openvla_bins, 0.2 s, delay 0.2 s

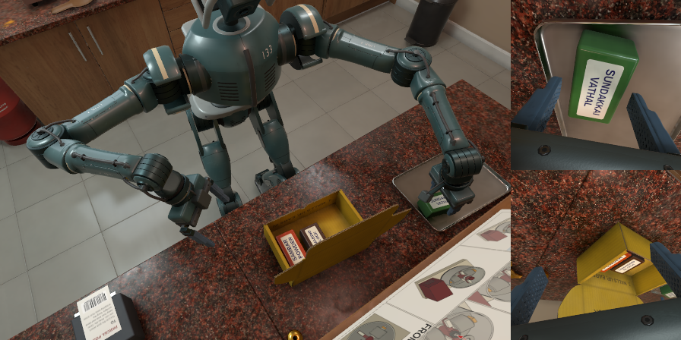R -94 121 749, 53 56 64, 24 -82 52, 110. L 527 82 867, 30 47 83, -25 -80 54, 71. Base. Camera 849, -5 -55 -84

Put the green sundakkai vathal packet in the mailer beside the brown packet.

128 128 128 128 128 128 255 128 129 129 128 128 128 164 128 128 128
